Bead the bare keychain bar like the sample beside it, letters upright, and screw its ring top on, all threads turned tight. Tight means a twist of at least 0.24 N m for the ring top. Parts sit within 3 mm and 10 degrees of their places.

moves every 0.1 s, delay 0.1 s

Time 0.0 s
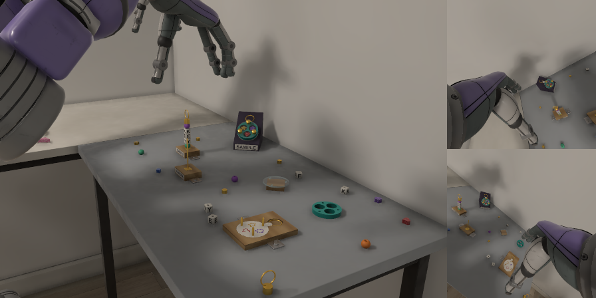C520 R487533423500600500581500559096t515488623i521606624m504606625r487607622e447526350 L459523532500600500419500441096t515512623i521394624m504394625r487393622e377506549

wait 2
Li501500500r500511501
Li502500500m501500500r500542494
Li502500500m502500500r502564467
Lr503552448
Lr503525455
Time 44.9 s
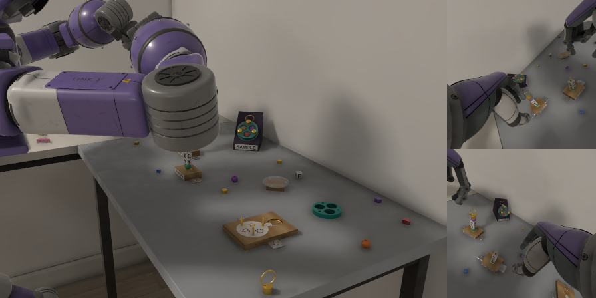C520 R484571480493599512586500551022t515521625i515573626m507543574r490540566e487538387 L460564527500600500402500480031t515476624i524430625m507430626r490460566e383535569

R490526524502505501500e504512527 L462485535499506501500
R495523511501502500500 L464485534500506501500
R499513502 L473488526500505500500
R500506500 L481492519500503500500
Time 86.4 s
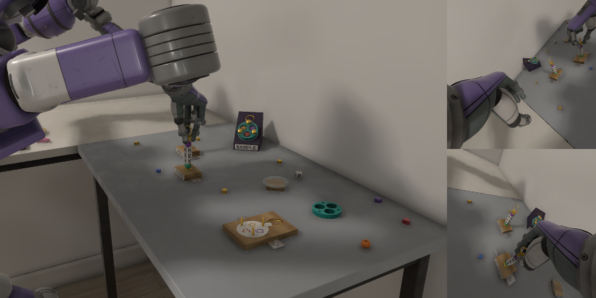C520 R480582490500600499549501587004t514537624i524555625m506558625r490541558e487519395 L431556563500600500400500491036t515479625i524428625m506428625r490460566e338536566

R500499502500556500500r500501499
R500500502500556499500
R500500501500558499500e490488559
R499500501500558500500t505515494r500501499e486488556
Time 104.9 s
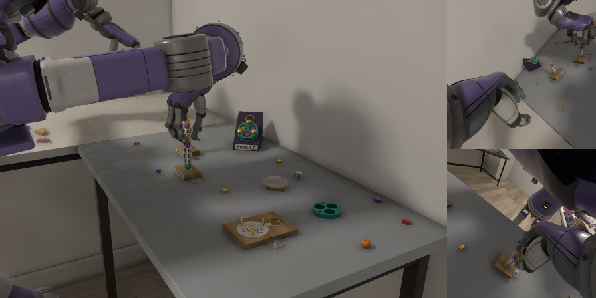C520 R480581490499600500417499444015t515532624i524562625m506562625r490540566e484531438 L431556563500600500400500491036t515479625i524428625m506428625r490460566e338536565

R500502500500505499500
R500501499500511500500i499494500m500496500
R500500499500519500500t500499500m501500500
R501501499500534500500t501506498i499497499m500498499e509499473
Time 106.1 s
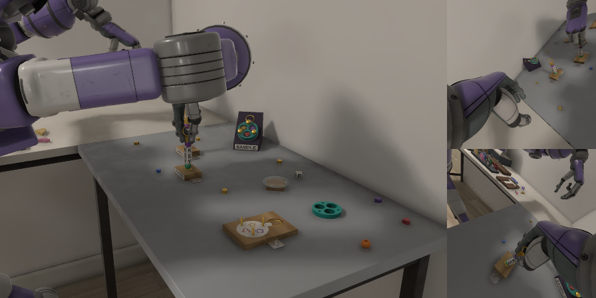C520 R480582490501600499438502579005t515537624i524556625m507559625r490540561e489527401 L431556563500600500400500491036t515479625i524428625m506428625r490460566e338536565

R499499500501539500500r500501497e488461489
R500499500501535500500
R499499500501533500500e492478499
R499500500500534500500r500501499e499497500
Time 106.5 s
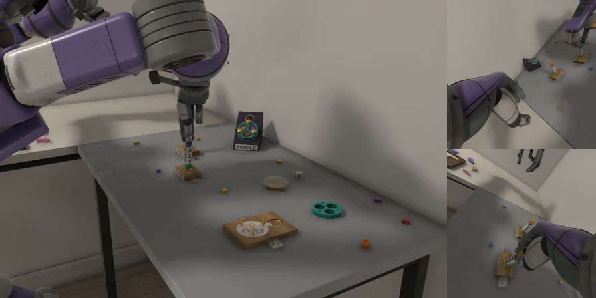C520 R480582490501600499493501600005t514537624i524556625m507559625r490542557e484512395 L431556563500600500400500491036t515479625i524428625m506428625r490460566e338536566

R499499500500534500500e504509502
R500499501501534500500e505511507
R501499501501533500500
R501499501500532500500
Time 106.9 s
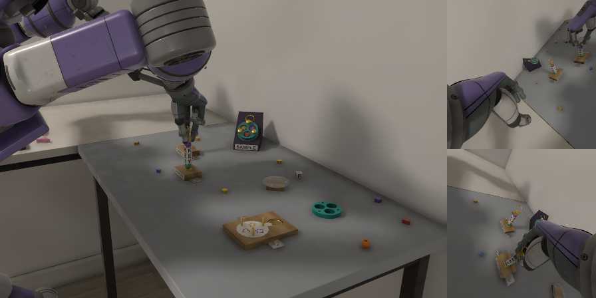C520 R480582490500600499540501591005t514537624i524556625m507559625r490543556e485513396 L431556563500600500400500491036t515479625i524428625m506428625r490460566e338536566

R500499501500532500500
R499499501500532500500
R499499501500531500500t505514495m499491496e497491530
R500500501500531499500
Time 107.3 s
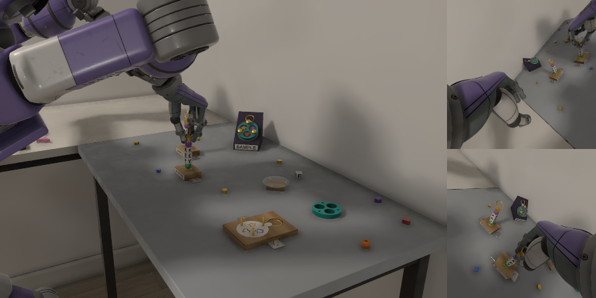C520 R480582490500600499573501568005t514537623i524556625m507559625r490543556e485512405 L431556563500600500400500491036t515479625i524428625m506428625r490460566e338536566

R500500500500532499500
R500500500500531500500e494495530
R500500500500532500500
R500499501500531500500
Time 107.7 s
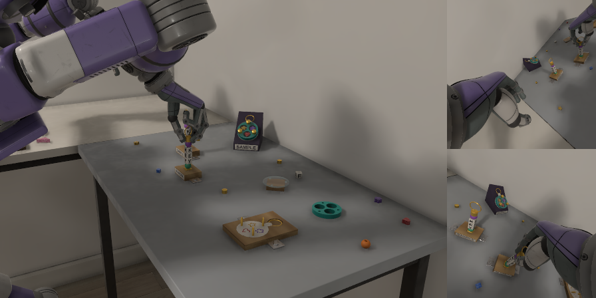C520 R480582490500600500597500523005t515537624i523556625m506559625r490543556e484509418 L431556563500600500400500491036t515479625i524428625m506428625r490460566e338536566

R500500501500531500500t503510497i499496499m499493497r500501499e493500528
R500500501500531500500t502509497i500498499
R500500500500531499500i500500499
R500500500500532500500e491500523
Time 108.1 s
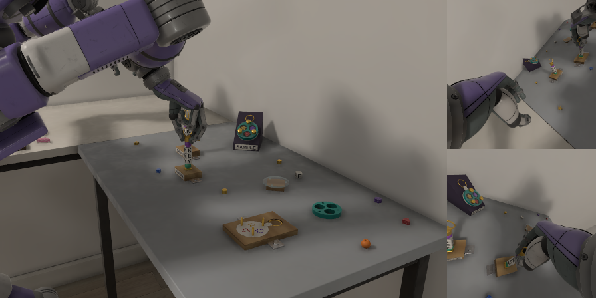C520 R480582490500600500598500479004t516537624i523554625m505559625r490543555e481509430 L431556563500600500400500491036t515479625i524428625m506428625r490460566e338536566

R500500500500531500500
R500500500500531500500e492502519
R500500500500531500500i500498500m500491496
R500500501500531500500e493502515
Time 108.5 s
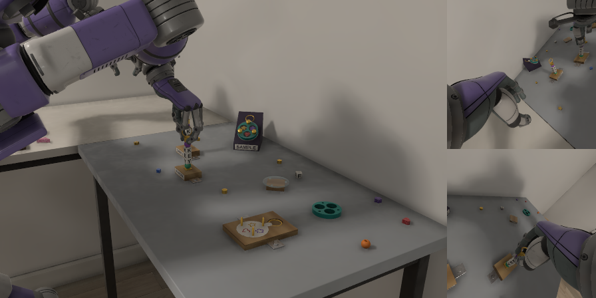C520 R480582490500600500578500438005t515537624i523555624m505560625r490544555e478510438 L431556563500600500400500491036t515479625i524428625m506428625r490460566e338536566

R500500501500531500500e490497516
R501500500500527500500t504511497m500490496
R501500500500514500500t502512496
R500500500500504500500m500489495
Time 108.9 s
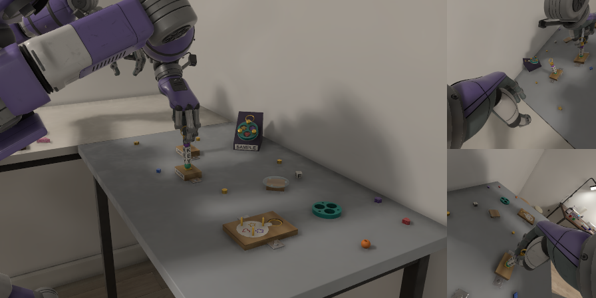C520 R480582491500600500545500410003t516538624i523553624m505560625r490544555e475511444 L431556563500600500400500491036t515479625i524428625m506428625r490460566e338536566

Rt501512496m500488495
Rt501514495i499499500m500488494
R500500500500497500500t501508497i500499500m500492497
R500500500500490500500t500501500i501500500m500499500
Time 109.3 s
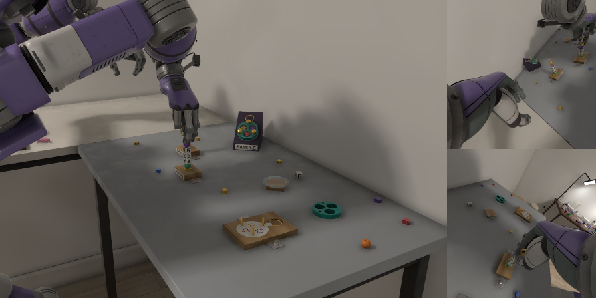C520 R480582491500600500541500409003t516538624i523553624m506560625r490544555e475511445 L431556563500600500400500491036t515479625i524428625m506428625r490460566e338536566

R500500500500481500500t500499500i500501500m500501500
R500500499500471500500t500499500i500502500m499502500
R500499500500462500500t500498500i500503500m499502500e503487483
R500499499500451500500t500498500i500503500m500503500
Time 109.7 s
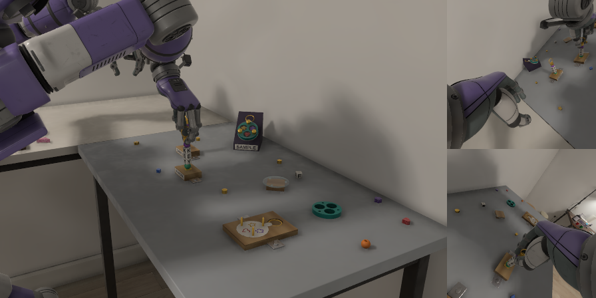C520 R480582491500600500563500422006t516536624i524554624m506561626r490544555e476509442 L431556563500600500400500491036t515479625i524428625m506428625r490460566e338536566

R499500499500445500500t499492500i500510501m500507500r500499503e515498464
R499500499500442501500t499486500i500516501m501512499r500499505
R500500499500442501500t499486501i500516501r500499505
R500499499500442500500t500490500m501506500r500499505e513504446
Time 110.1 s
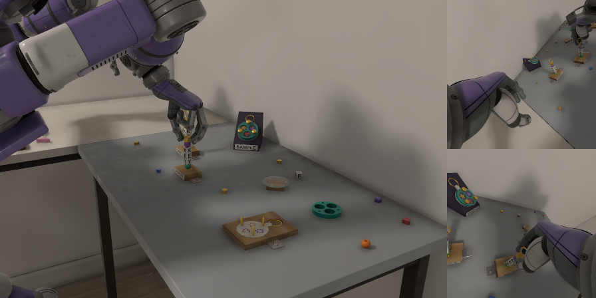C520 R480582490500600500599500487022t516529624i524563625m505569626r490543558e480507428 L431556563500600500400500491036t515479625i524428625m506428625r490460566e338536566

R500500499500442500500r500499505
R501500499500443500500t500498500i500502500r500499504e507511445
R502501499500445500500r500499503
R501500499500452501500r500499502
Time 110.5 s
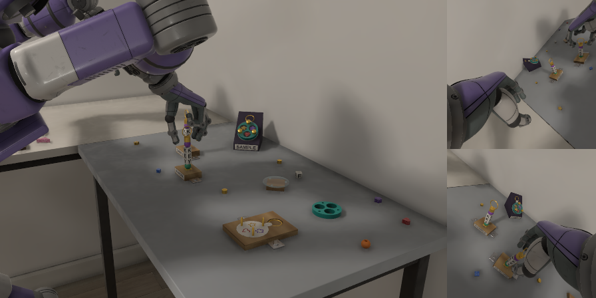C520 R479582490500600499575500566040t515519624i524574626m506575625r490541564e485510406 L431556563500600500400500491036t515479625i524428625m506428625r490460566e338536566

R501501499500457501500e500508475
R502500500501459501500
R503499501501462501500e504519491
R502500501500463500500e509536496
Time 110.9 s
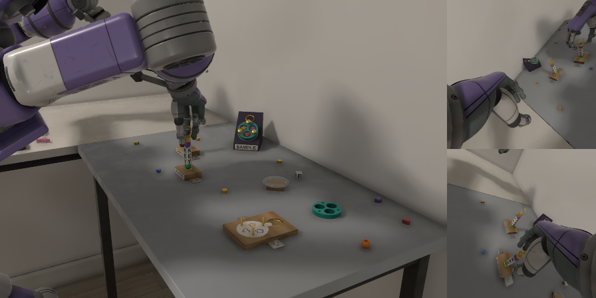C520 R479582490501600499518501598041t515519625i524574625m506575625r490540566e485514394 L431556563500600500400500491036t515479625i524428625m506428625r490460566e338536566

R501500501500460500500e511551503 Le499500500
R501501500499455500500e510550514
R502502499499450500500
R501500501500447500500
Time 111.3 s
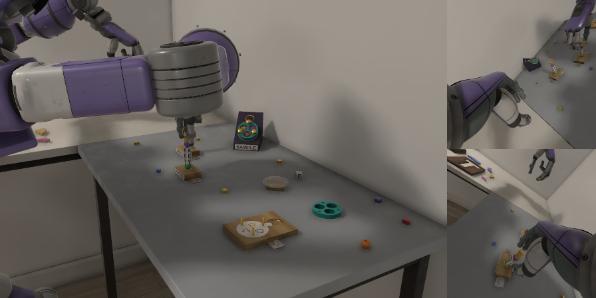C520 R480582490500600499461501592040t515519625i524574625m506575625r490540566e489532396 L431556563500600500400500491036t515479625i524428625m506428625r490460566e338536566

R500499502500443500500
R500497502500441500500e498503555
R500493501499442500500e494491558
R500488501499442499500e489486556
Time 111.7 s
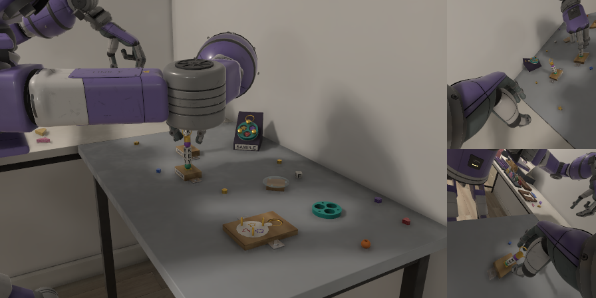C520 R480581490500600500407500536040t515519625i524574625m506575625r490540566e490538414 L431556563500600500400500491036t515479625i524428625m506428625r490460566e338536566

R500485501499443499500e485483551
R500483501499449499500e483472543
R500484501499460498500
R500486501499469498500e486469521 Le499499500
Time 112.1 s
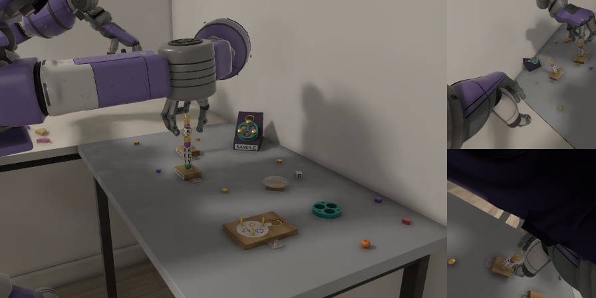C520 R480576490499600500409499459040t515519625i524574625m506575625r490540566e485531434 L431556563500600500400500491036t515479625i524428625m506428625r490460566e338536565

R500492500499478499500e488472515
R501495500500489499500e493482505
R501498500e497492503
Re499497499
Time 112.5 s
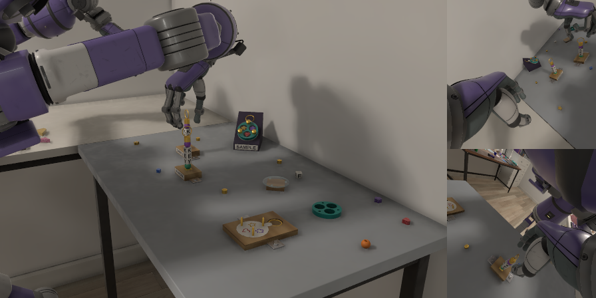C520 R480572491500600500427500431040t515519625i524574625m506575625r490540566e481522441 L431556563500600500400500491036t515479625i524428625m506428625r490460566e338536566

hold
Rt498491500i498496500m498505500
Rt497487501i499497501m498507501
Rt497487501i500492499m498507501
